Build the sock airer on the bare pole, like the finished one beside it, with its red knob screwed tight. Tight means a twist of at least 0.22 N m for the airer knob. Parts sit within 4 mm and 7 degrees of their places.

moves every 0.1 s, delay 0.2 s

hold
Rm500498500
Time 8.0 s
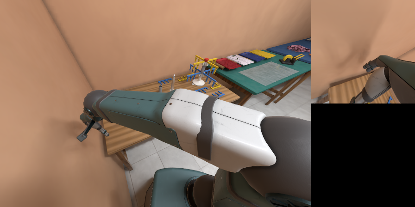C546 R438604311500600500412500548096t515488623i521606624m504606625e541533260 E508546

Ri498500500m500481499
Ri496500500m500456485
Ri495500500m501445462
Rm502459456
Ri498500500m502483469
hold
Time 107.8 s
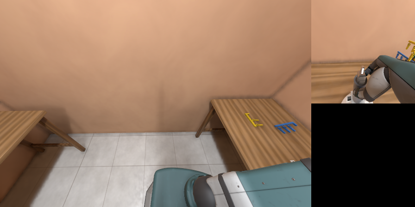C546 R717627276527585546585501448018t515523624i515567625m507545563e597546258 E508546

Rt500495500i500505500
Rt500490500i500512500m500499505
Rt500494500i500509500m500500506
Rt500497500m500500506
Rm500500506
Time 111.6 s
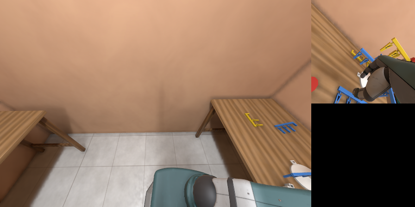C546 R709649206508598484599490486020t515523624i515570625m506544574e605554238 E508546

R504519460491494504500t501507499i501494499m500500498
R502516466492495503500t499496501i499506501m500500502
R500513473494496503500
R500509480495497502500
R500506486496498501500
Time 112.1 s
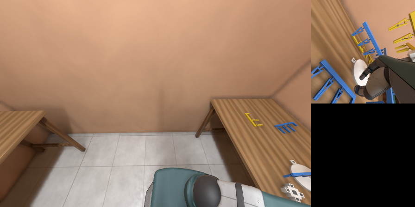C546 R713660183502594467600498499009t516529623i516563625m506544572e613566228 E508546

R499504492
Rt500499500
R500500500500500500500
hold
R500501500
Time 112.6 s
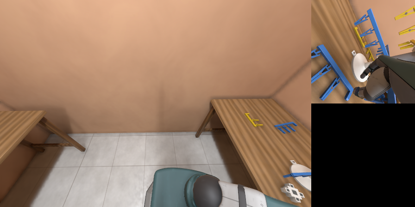C546 R713663176501592462600500503017t515525624i515569625m506544574e614569225 E508546

R500510500
R501520500
R501524500
R501522500
R500517500
R500512500
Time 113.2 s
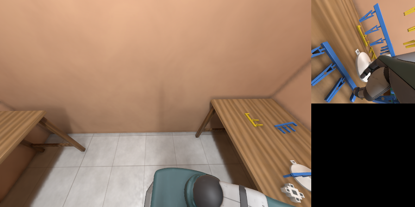C546 R713670176501592462600500503017t515524624i515569625m506544574e616573224 E508546

R500508500
R500506500
hold
hold
Rt500504500i500495500
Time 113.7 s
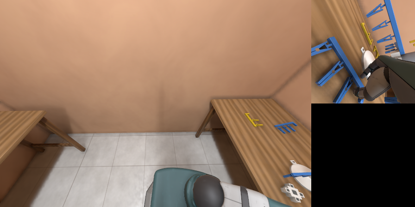C546 R713676176501592462600500503017t515524624i515569625m506544574e618576223 E508546

hold
Rt500504500i500495500
Rt500504500i500494500
Ri501494500
Rt500503500i501493499
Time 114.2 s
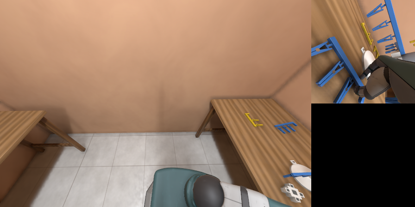C546 R713676176501592462600500503011t515528624i515566626m506544574e618576223 E508546

Rt500503500i501492499
Rt500504500i501493499
Ri501494500
Ri501496499
Rt501508497i502490496m500500498
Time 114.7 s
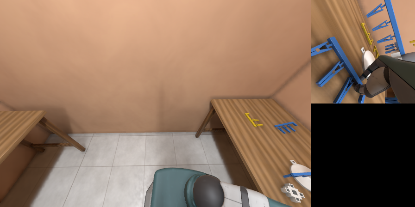C546 R713676176501592462600500503004t515532624i516559626m506544574e618576223 E508546

Rt502514495i503484493m500500497
Rt502516494i503483493m500500497
Rm500500497
Rm500500497
Rm500500497
Rm500500497
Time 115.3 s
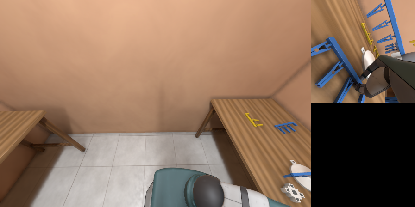C546 R713676176501592462600500503002t516534624i516557625m506544570e618576223 E508546

R500500500
R500494500m500500497
R499486501
R499477503t501510497i501489496m500500497
R499473507500499500500t500506499i500493498m500500497
R497478519500497500500m500501498
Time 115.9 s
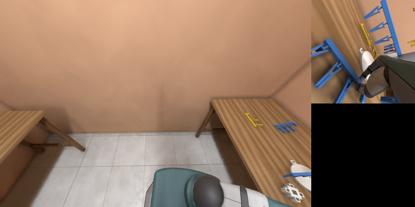C546 R713672177501592462600500503002t516534624i517557625m506544566e617575224 E508546

R494485529500496500500t501507498i501493498
R493484532500496500500
R493481532500496500500
R493481532500495501500t501508498i501492498
R493483533500495501500t501507498i501493498
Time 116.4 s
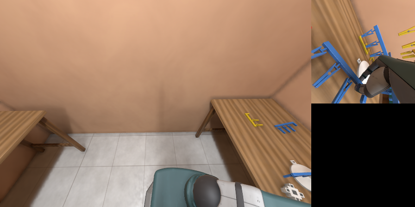C546 R710662189504592462600500509003t515533624i516557625m506545563e612565230 E508546

R493485534500495500500
R493488535501495500500
R493490535501495501500
R492492533500495501500
R493493528500496500500
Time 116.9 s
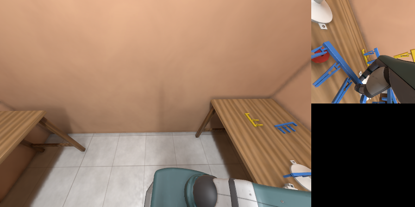C546 R707654206507592462598500518003t516533624i516557626m506545563e606555238 E508546

R494495522500497500500
R497498513
hold
hold
R500500501500500500500
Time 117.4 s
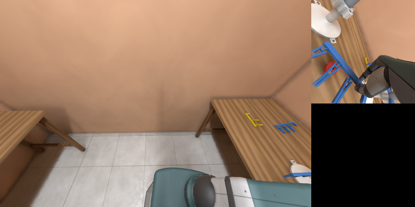C546 R704651217509592463597500524003t516533624i516557626m506545563e601550243 E508546

B501500499
B507500489
B519500472
R501499500 B531499455
B539498444
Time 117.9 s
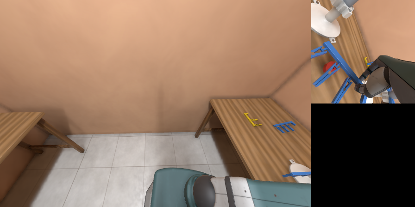C546 R704651218509592463597500524003t516533624i516557626m506545563e601550244 E508546

R500500499 B541498441
B536498448
B527499462
R500500499 B514500481
R500500500
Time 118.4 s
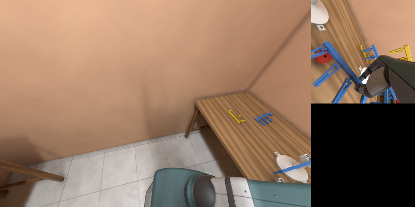C546 R704651217509592462597500524003t516533624i516557626m506545563e601550242 E508546

R500500500
hold
hold
hold
hold
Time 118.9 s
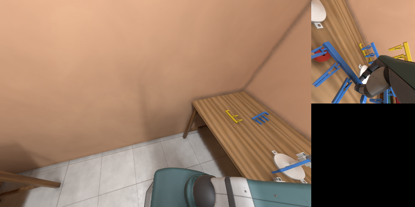C546 R704651217509592463597500524003t516533624i516557626m506545563e601550243 E508546

R490508503504504500500
R479517506508509500500
R471521507510512499500
R469522508511513499500
R476524506508510500500
R485525504505506500500
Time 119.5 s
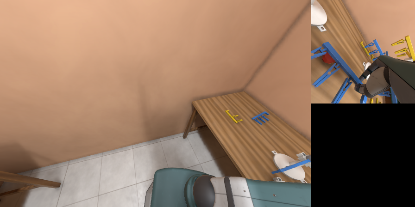C546 R696657220506595471599498513003t516533624i516557626m506545563e600549243 E508546

R494522502
R498516500
R500509500500500501500
hold
hold
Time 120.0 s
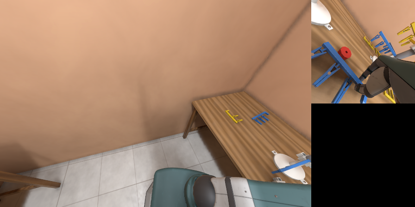C546 R689669222504598479600496503003t516533624i516557626m506545563e602551242 E508546

hold
R500506500501501499500
R499512500501502499500
R499513500501502499500
R500510500
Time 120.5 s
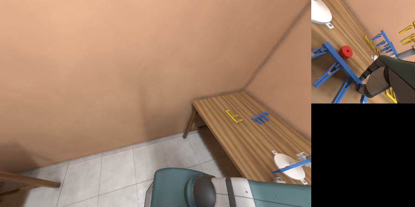C546 R689670222504598479600496502003t516533624i516557626m506545563e603552242 E508546

R500507500
R500506500
hold
R500501500
hold
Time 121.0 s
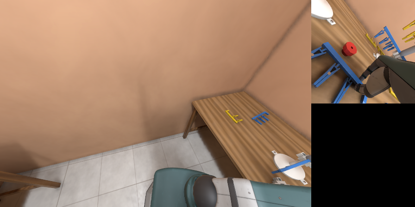C546 R689676222504598480600496500003t516533624i516557626m506545563e606554241 E508546

hold
Rt500505499i501494498
Rt500502500i500498500
Rt500499500i500501500
Rt500497500i500503500
Rt500494500i499505500
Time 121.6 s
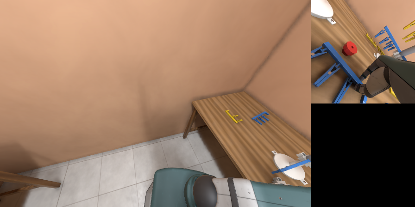C546 R689676222504598480600496500004t516533624i516558626m506545563e606554241 E508546

Rt500489500i499512499m500498503
Rt500488500i499509499m500499503
Rt500489500m500499508
Ri500501500
Rt500495500m500500503
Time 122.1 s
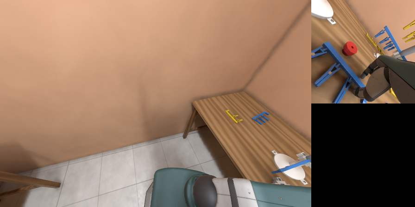C546 R689676222504598480600496500019t515522624i515569625m506544566e606554241 E508546

Rt500498500m500500502
Rm500500502
Rt500500501
Rt500501501m500500502
Rt500502501
hold
Rt501503500m500501501
hold
Rt501504499
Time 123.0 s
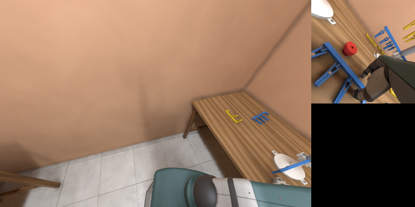C546 R689676222504598480600496500023t515519625i515570625m507544574e606554241 E508546

hold
Rt500504499
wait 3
R500499500
R500493500
R500485500
R501477501502502501500t500501501
R503473501505505502500
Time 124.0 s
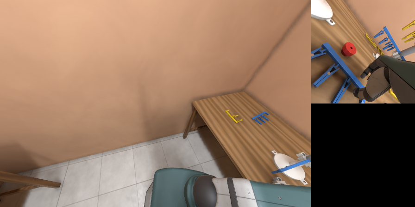C546 R689674222504598480600495500019t515523624i515570625m507544574e605554241 E508546

R507479503511512504500
R511488504518520507500
R512493505520525509500
R511493505519526509500
R511491505518527509500
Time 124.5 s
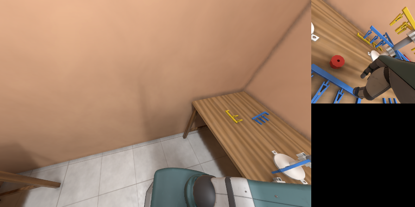C546 R692664224494600500597506478018t515524625i515570625m507544574e602550243 E508546

R510491504516527509500
R509489504515528510500
R508488503514529510500
R507487502512529511500
R506486502511529511500
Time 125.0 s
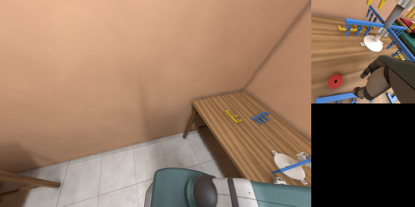C546 R697659228486592536572534439018t515524625i515570625m507544574e606555242 E508546

R505484502509530511500
R503484501508529511500
R502485501506527511500
R501488501504522509500
R500493500502513505500
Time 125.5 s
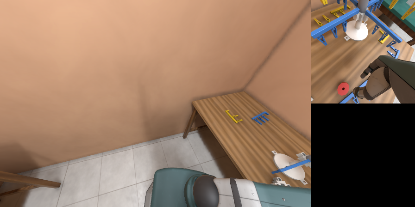C546 R700650230495582557523556421018t515524625i515570625m507544574e611559241 E508546

hold
hold
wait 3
Rt500496500i500505501
Rt500485502i500517502
Rt500473501i500525501
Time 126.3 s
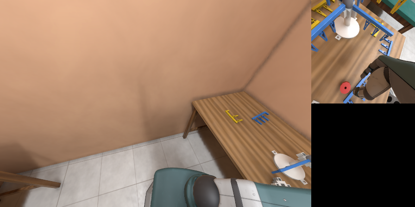C546 R700648230499580560506559420018t515524625i515570625m507544574e613561241 E508546

Rt500471498i500529497
Rt500478496
hold
hold
hold
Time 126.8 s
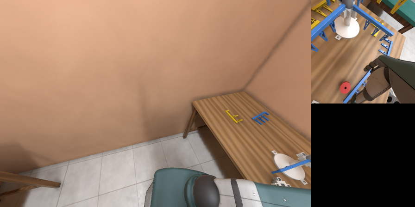C546 R700648230499580560506559420065t515493624i515602625m507544574e613561241 E508546

R501506500501513506500t500506501i500495501
R501513499502525511500t500516501i500483499
R500517498501531514500t500516499i500484497
R498516498500532515500t500512494i500486490
R496516497498532515500t500511488i501488484
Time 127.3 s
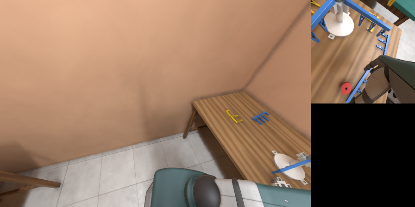C546 R700650230503579561487561421061t515495624i515597625m507544574e616565240 E508546

R495516497496532515500t501511485i502489487
R492515497494532516500t501512488i501490493
R491514497493531517500t501509495i500498500
R490514496491530517500t500503497i500499499m500500499
R488513496490529517500t500504499i500496500m499500500
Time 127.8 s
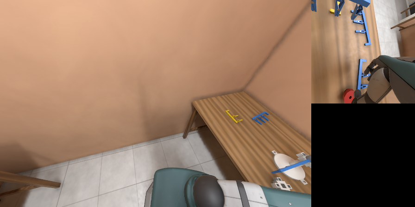C546 R698659228515585550430545445028t516516609i516575608m507544574e624577239 E508546

R486511497488528517500
R486509497487526517500
R487507498488522514500i500499500
R490505498491516511500t500500499i500498499m501500500
R494502499495508506500t501503499i501495498m501500498
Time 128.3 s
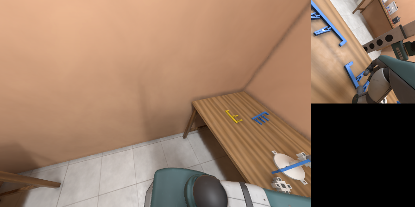C546 R691666225507596525402511486019t516523607i517570608m506544574e630592238 E508546

Rt500501500i500498499m501500500
Ri500502500m500500501
R500500500500500500500
R500502500
R500511500
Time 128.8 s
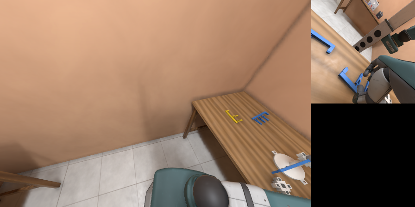C546 R688667224500599516400500500016t517524606i517567607m507544574e631597238 E508546

R500520500
R500524500
R500523500
R500517500
R500512500
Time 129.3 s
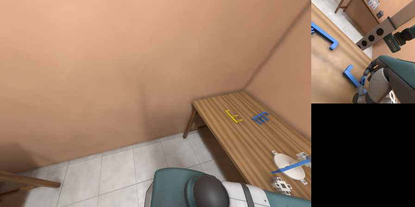C546 R688674224500599516400500500018t517524606i517570607m506544575e632601237 E508546

R500508500
R500506500
hold
R500501500
Ri500500501
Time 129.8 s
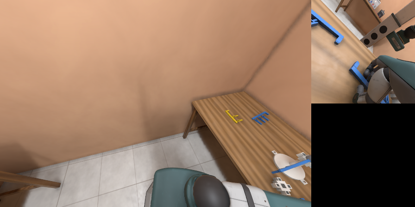C546 R688681224500599516400500500018t517524606i517570607m506544575e633604237 E508546

hold
Rt501505500i500496501
hold
Ri500495500
Ri500495500
Rt500501500i500495500
Rt500502500i500496501
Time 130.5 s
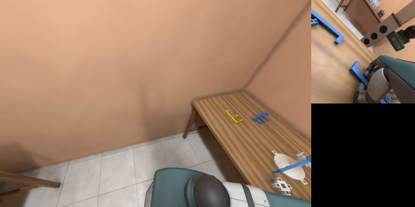C546 R688681224500599516400500500011t517529606i517565607m506544575e633605237 E508546

Rt500503500i500496501
Rt500503500i500495500
Rt500503500i500495500
Rt500503500i500495500
Rt500501499i500498499m500500499
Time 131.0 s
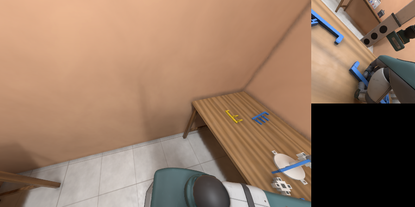C546 R688681224500599516400500500005t517532607i518559608m506544575e633604237 E508546

Rt501506496i501493496m500500497
Rt502512493i503489493
Rt502513493i503488493m500500497
Rt501514493i502486493m500500497
Ri498487493m500500497
Rm500500497
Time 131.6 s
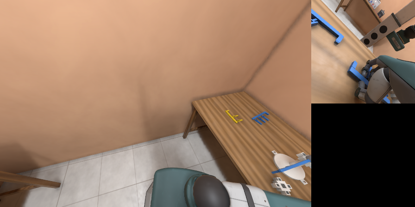C546 R688681224500599516400500500002t518534606i525557607m506544571e633605237 E508546

Rt503513493m500500497
hold
R500500500m500500497
R500493500
R500484500t503512494i500488493m500500497
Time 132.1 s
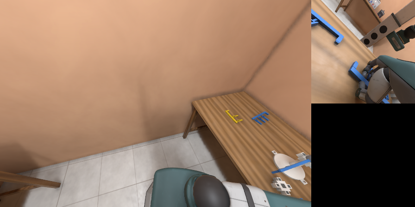C546 R689681224500599516400500500002t517534606i521558608m506544567e633605237 E508546

R502474501501498499500t502507496i499492495m500501498
R505468505504493497500t501505497i498493496m500501498
R510467513509484494500
R515467521513476490500
R516467525515471489500i501493497
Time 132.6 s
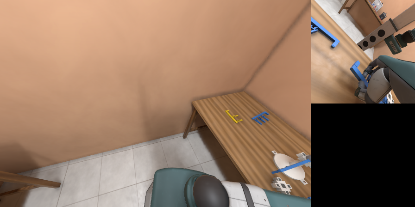C546 R690669226502598521400503493003t519534606i518558608m506545563e632599238 E508546

R515467526515470489500
R513467526514470490500t501506497
R511467526513469490500
R508466526513469490500
R506465526512469490500t500506497
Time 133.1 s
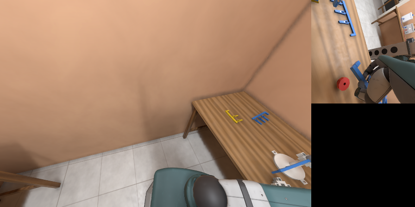C546 R698651241501588547420529447003t519533606i518558608m506545562e630588245 E508546

R505465526511468491500
R503466525511468491500
R501466524510468491500
R498465524509467491500
R497465523509467492500
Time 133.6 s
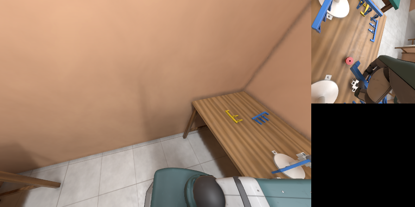C546 R700632256483578561468554422003t518533606i518558608m506545562e626578251 E508546

R496465522508467492500
R494466522507467492500
R492466521506467492500
R491466520505466492500
R490467519505466492500
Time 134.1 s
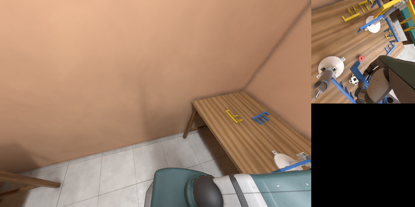C546 R697613268458574553525566429003t518533606i518558608m506545562e620568257 E508546

R489468518504466492500
R489468517503466492500
R490471515502466492500
R491475515501466492500
R493479515500466492500
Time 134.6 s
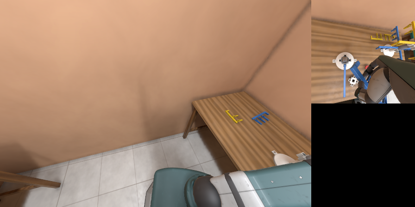C546 R691596277444579526570562465003t518533606i518558608m506545562e613559261 E508546

R495483515500466492500
R498489514499467492500
R502493515498467492500
R505497516497466491500i501492495
R508502517497466491500t500508496i502491494
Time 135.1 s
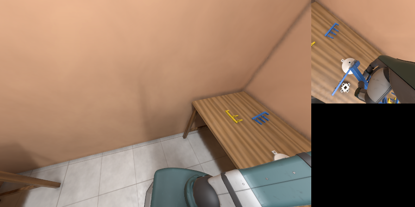C546 R688587284451587491585550516003t518533606i518558608m506545562e606554265 E508546

R511507517496467491500t500509496i502490494
R515511518495467491500t501511495i503489493
R518515519494467490500t501512494i503487492
R520518521494467489500t501513493i502486491
R521520522493467489500
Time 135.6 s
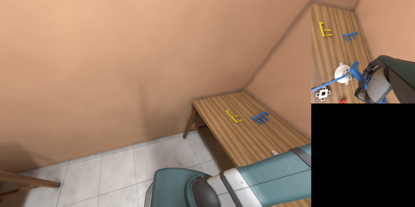C546 R696590292482591462567540562003t518534606i521558608m506545562e605553269 E508546

R521520523492467489500
R520520524492468488500
R520519525491468488500
R519518526491469488500
R518517528490469487500
